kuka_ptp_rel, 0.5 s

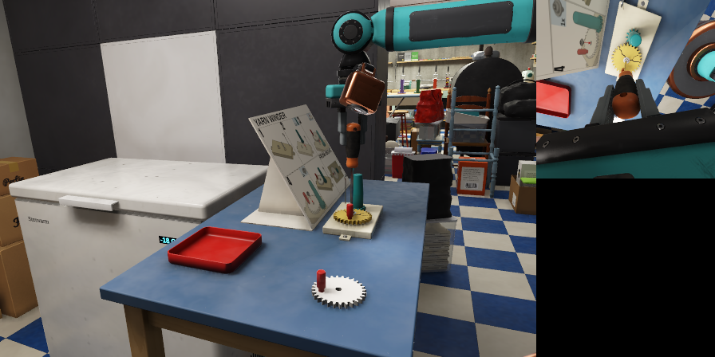R joints -28 -2 92 1 89 -116, 572 271 210, 0 1 -100, -59 -81 -1, 31. Camera 65 974 347, 73 -64 -25, -67 -74 -5

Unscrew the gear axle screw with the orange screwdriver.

PTP_REL {A1 -0.05, A2 0.14, A3 -0.14, A4 0.00, A5 0.26, A6 0.20}
GRIP(21.7)
